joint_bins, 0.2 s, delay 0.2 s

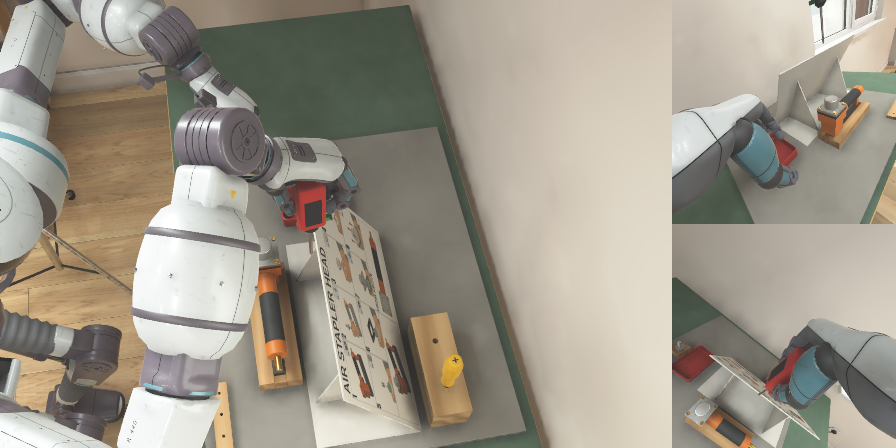R joints 154 26 -71 98 89 -95 53, 665 51 457, 1 -1 -100, 93 36 0, 35, tips 22 29 153, 29 85 155, 5 85 154. L joints -8 78 69 140 96 -63 32, 506 312 190, 7 -33 -94, -95 27 -17, 37, tips 22 -19 153, 22 -97 154, 8 -54 93. Torso joints 272. Base. Camera 713 -569 1465, -1 50 -87, 100 4 2

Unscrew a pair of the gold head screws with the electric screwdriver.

123 126 125 146 124 134 142 45 128 128 128 128 128 128 128 128 128 128 128 128 128 128 128 128 79 128 128 128 128 128 128 128 128 128 128 128 128 128
